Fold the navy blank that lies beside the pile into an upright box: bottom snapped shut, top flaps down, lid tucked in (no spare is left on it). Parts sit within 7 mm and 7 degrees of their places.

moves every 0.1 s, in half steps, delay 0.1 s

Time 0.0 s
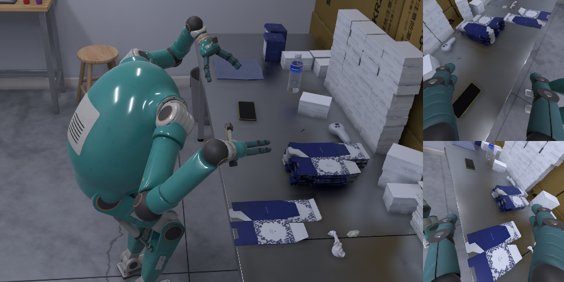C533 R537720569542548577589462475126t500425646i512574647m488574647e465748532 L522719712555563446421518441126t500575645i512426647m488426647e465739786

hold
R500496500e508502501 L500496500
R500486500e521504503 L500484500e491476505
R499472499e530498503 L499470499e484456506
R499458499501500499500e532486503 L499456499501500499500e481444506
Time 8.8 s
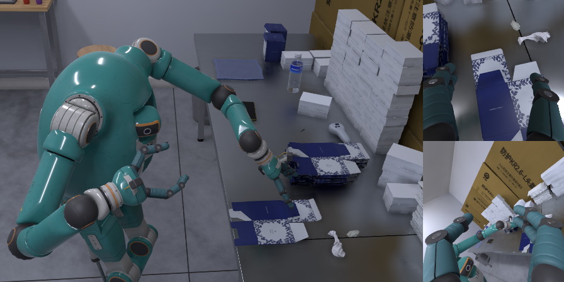C533 R486673484580484558551568448068t500456646i512542647m488542647e393734477 L580757572566575496487507401126t500575645i512426647m488426647e521715646

R507498502508498501500t500504500i500496500m500496500 L524514500e507484496
R512496505517498504500t500511498i500492499m500492499 L543526500e513468488
R517496504522498504500t500502500i500498500m500498500 L559532501e513464481
R518498503524496506500t500509499i500492499m500492499 L566536503e507476472
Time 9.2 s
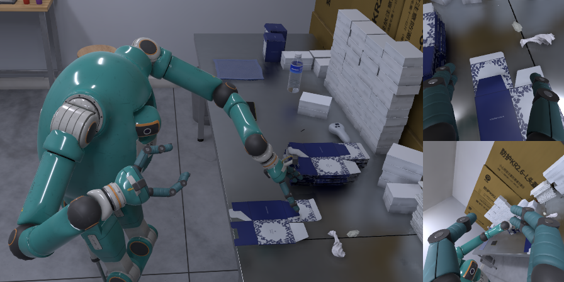C533 R488672484579480557551574456054t500464645i512535646m488535646e394734477 L589762572566575497487507401126t500575645i512426647m488426647e524710643

R518498503524496506500t500500501i500500501m500500501 L559540501
R517496504524496506500t500507499i500495500m500495500 L548544500
R518496505525496504500t500501500i500499500m500499500 L527544500e492506473
R517498504525496504500t500507499i500495499m500495499 L508544501e494504481
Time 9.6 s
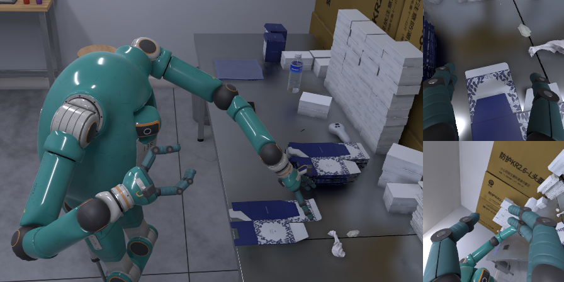C533 R492671485579473555548583472047t500468645i512532646m488532646e396736478 L599771572565576497487507401126t500575645i512426647m488426647e522710636

R517498504524496506500t500502500i500497500m500497500 L490532498e496506496
R518500503524496506500t500506499i500495499m500495499 L476520497
R517500504524494506500t500501501i500498501m500498501 L470508497
R517500504524494506500t500504500i500497500m500497500 L468504497
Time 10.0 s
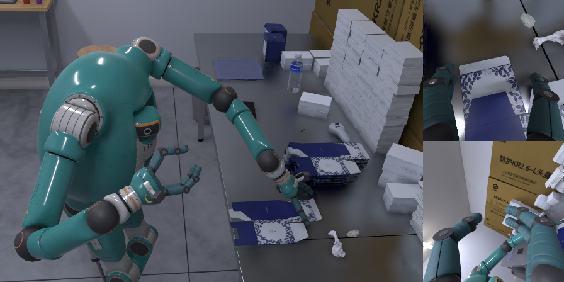C533 R496671486578466553546588490038t500473645i512528646m488528646e397737479 L596776572566575496486507401126t500575645i512426647m488426647e522711636

R518500503524496506500t500515496i500489498m500489498 L468500497
R518500503525496507500t500504500i500496500m500496500 L468498497
R520502501528494507500i500497501m500497501 L466500495
R521504503531494508500t500499502i500500501m500500501 L472496495e505494509
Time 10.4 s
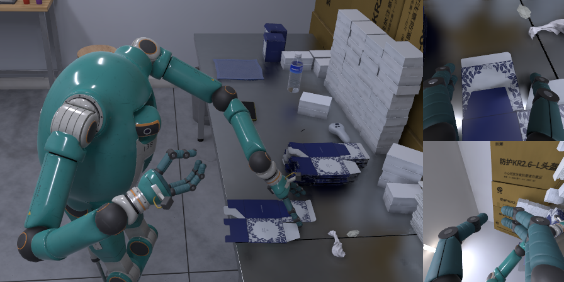C533 R500671486578460549541591509026t500479644i512522646m488522646e398738479 L588776571566575496487507401126t500575645i512426647m488426647e522712639

R524504503534494508500t500499502 L489474499499500501500e511478512
R525504504534492508500t500504499i500497499m500497499 L503452503496500504500
R525506504532492509500t500499500i500499500m500499500 L498452504489502512500
R527510503533492511500 L484470509482504522500
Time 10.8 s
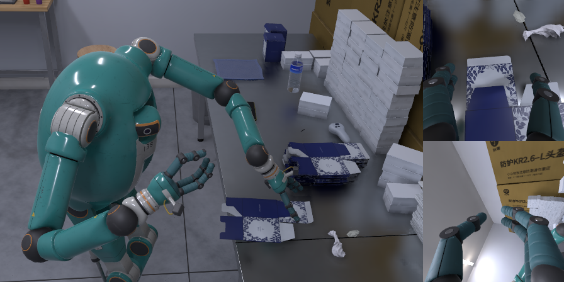C533 R506672487578453542534588534023t500480645i512520646m488520646e400740480 L586768571563578493486502401126t500575645i512426647m488426647e525707643

R524508503535492509500 L477476510477506526500
R524510503535492509500 L477476510474506525500
R525512504533492511500 L477476510474504525500
R525512504533492511500 L474478510476504527500
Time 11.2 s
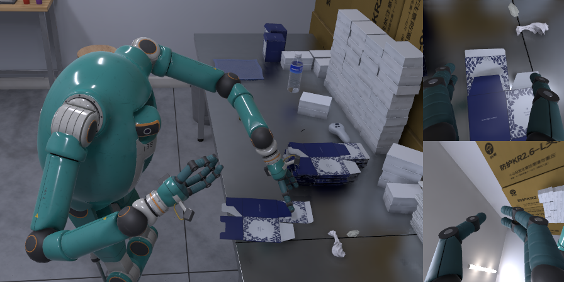C533 R511674487579449535525578558026t500478645i512521646m488521646e402741481 L581763573547585476483481403126t500575645i512426647m488426647e525706656

R525514504533492511500 L474480510474506528500
R522514504532490509500 L477478510473506527500
R520514504529492509500 L477478510474504525500
R518512503524494509500 L475478508474504525500
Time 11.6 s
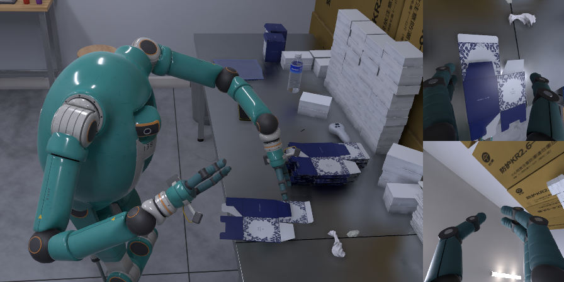C533 R516677488580447527515563576026t500478645i512521646m488521646e403742482 L575759574529586457486460410126t500575645i512426647m488426647e524706665

R510508502 L474480510476506527500
R503502500504500502500 L474480510476506527500
L475480508474504525500
R500500500 L475480508474504525500
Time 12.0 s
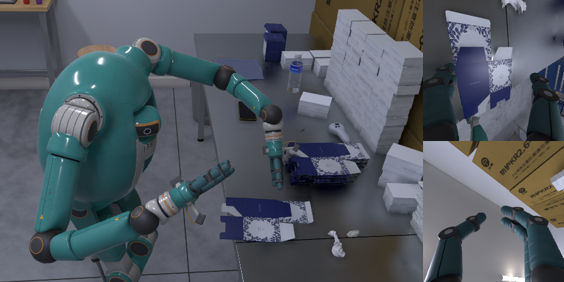C533 R517677488581448525513559580026t500478645i512521646m488521646e404742482 L569754576511580441492441419126t500575645i512426647m488426647e521708673

L478482509477504523500
L484486506482504519500
L490494504
L496498501497502503500
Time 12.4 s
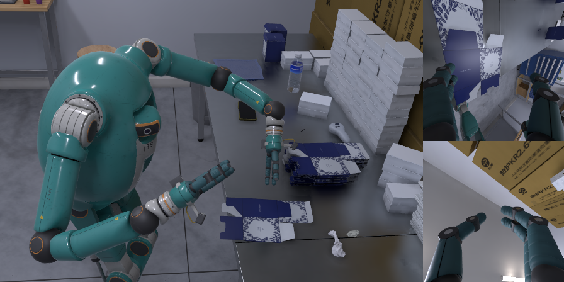C533 R517677488581448525513559580026t500478645i512521646m488521646e404742482 L565751577499572431498431428126t500575645i512426647m488426647e519711676

hold
hold
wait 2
B496500500
B484498501
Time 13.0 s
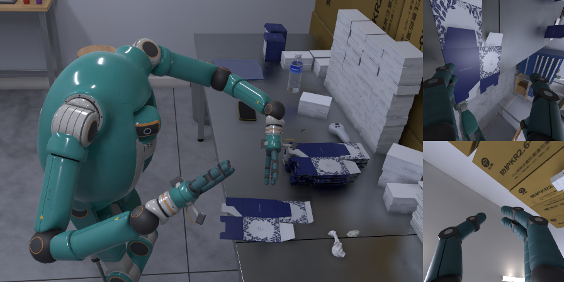C533 R517678488581448525513559580026t500478645i512521646m488521646e403742482 L564751577498572430498430428126t500575645i512426647m488426647e518711676

B471496501
B466496501
B474497501
B489498501
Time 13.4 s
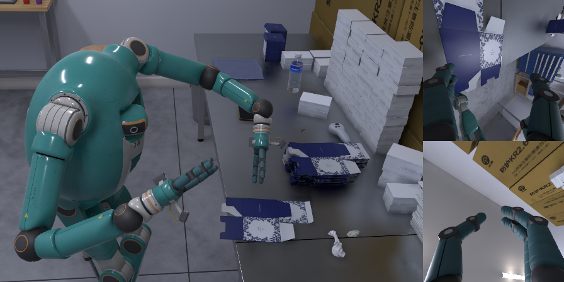C533 R503677490581447526513559580026t500478645i512521646m488521646e391742484 L550750579499572430498430428126t500575645i512426647m488426647e506711678

L513508499
hold
hold
hold
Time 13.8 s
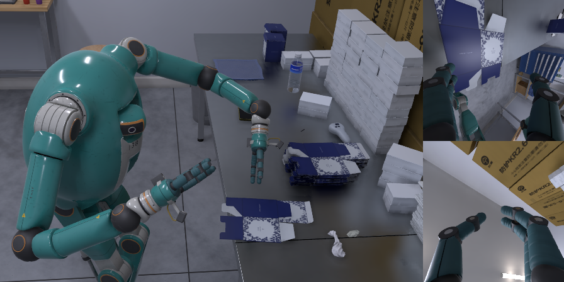C533 R506678490581448526513559580026t500478645i512521646m488521646e391742483 L552751579499572430498430428126t500575645i512426647m488426647e506711678

hold
hold
hold
hold
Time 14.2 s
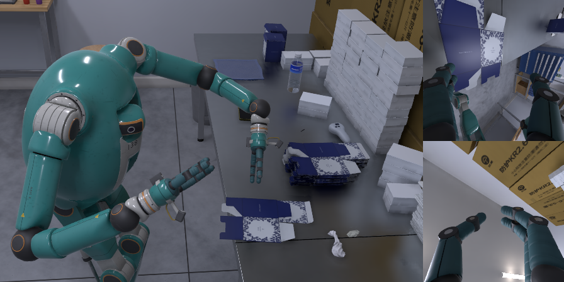C533 R505678490581448526513559580026t500478645i512521646m488521646e391742483 L552751579499572430498430428126t500575645i512426647m488426647e506711678

hold
R501502501503500500500
R510508502511498504500
R519514507524494509500
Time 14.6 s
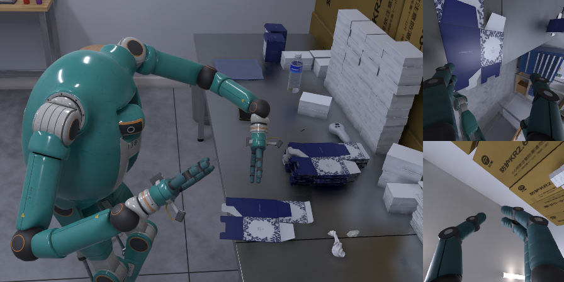C533 R506678490582448524512556582026t500478645i512521646m488521646e392742484 L552751579499572430498430428126t500575645i512426647m488426647e506711678

R529526512536488514500
R537538518548486519500
R547552526564484524500
R552566534573482529500
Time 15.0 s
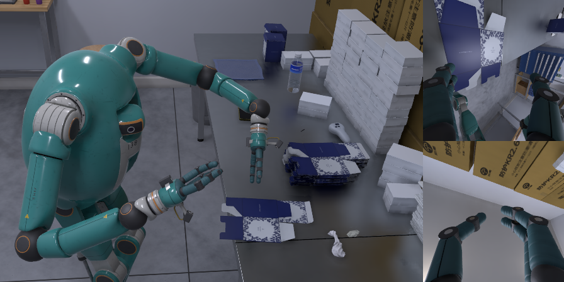C533 R514686494586452514497524597026t500478645i512521646m488521646e395744485 L552751579499572430498430428126t500575645i512426647m488426647e506711678

R554580543582482532500e523514514
R552594556587482535500e523512511
R546608567593484538500e525510510
R535620576594488543500e525510510
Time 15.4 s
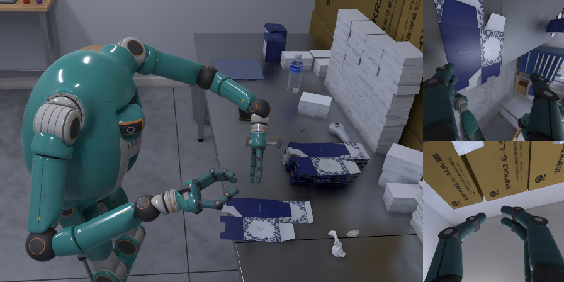C533 R525706505596471501486458590026t500478645i512521646m488521646e400747489 L552751579499572431498430428126t500575645i512426647m488426647e506711678

R522624585591492545500e525508510
R506626591585496545500e525506510
R490622591578502546500e522506510
R476618588569506545500e522506510
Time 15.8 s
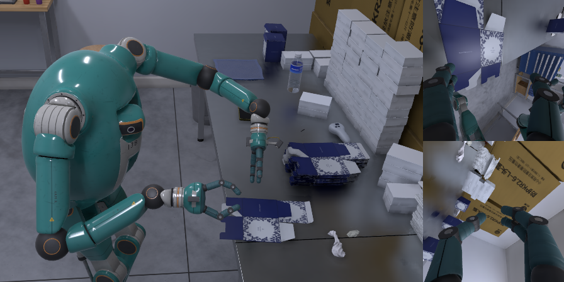C533 R527734525600506496507411545026t500478645i512521646m488521646e405750492 L552751579499572430498430428126t500575645i512426647m488426647e506711678

R468604579558508542500e521504508
R463592570549510537500e519504507
R462572557538510531500e517502507
R466556543528510526500e512502505
